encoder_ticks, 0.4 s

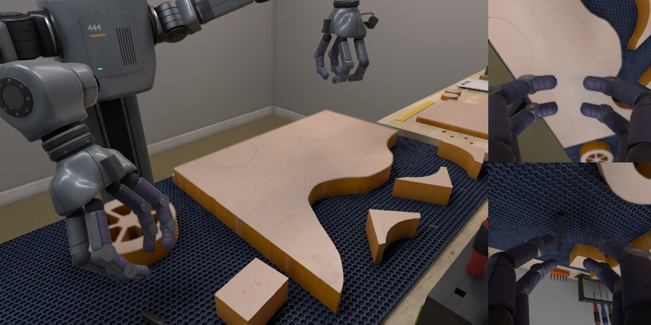R joints 84 54 -86 96 78 -64 -76, 792 -241 115, 41 19 -89, -49 87 -4, 46, tips 22 -32 176, 22 33 176, -22 32 175, -22 -31 175. L joints 124 54 -124 71 -70 91 -12, 678 381 241, 0 0 -100, 91 -41 0, 35, tips 22 27 156, 22 -27 156, -22 -27 156, -22 27 156. Torso joints 611. Camera 1157 -336 456, -68 55 -48, 64 77 -3
2999,2662,1074,3139,2934,1318,1183,46,22,-32,176,22,33,176,-22,32,175,-22,-31,175,3462,2660,634,2857,1252,3085,1907,35,22,27,156,22,-27,156,-22,-27,156,-22,27,156,611

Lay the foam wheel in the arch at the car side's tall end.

3045,2689,1058,3249,3007,1157,1138,46,22,-33,176,22,33,175,-22,33,176,-22,-32,176,3464,2659,635,2856,1253,3088,1906,35,22,27,156,22,-27,156,-22,-27,156,-22,27,155,609
